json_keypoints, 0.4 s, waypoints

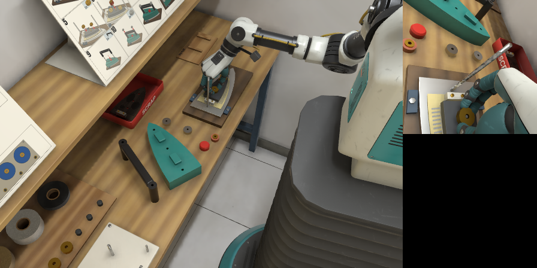R 422 -363 68, 0 0 -100, 67 74 0, 18, tips 15 30 124, 24 63 125, 6 64 125, -10 43 56, -22 41 51. Base. Camera 208 559 1035, 17 -59 -79, -96 -28 1
{"arm": {"points": [421.9, -363.9, 187.6, 408.9, -377.5, 67.6, 434.5, -349.2, 67.7], "thumb": [14.6, 30.5, 123.9], "index": [23.9, 63.1, 124.7], "middle": [6.5, 64.1, 125.0], "ring": [-9.9, 43.2, 55.8], "little": [-21.7, 41.3, 50.9]}, "base": [0.0, 0.0, 0.000]}

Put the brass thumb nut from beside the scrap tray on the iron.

{"arm": {"points": [421.6, -364.2, 186.1, 410.4, -368.4, 66.1, 432.1, -359.5, 66.0], "thumb": [16.3, 46.3, 119.1], "index": [22.4, 55.2, 122.5], "middle": [6.0, 57.1, 122.2], "ring": [-10.1, 43.5, 55.6], "little": [-21.3, 41.3, 50.9]}, "base": [-0.1, 0.2, 0.000]}
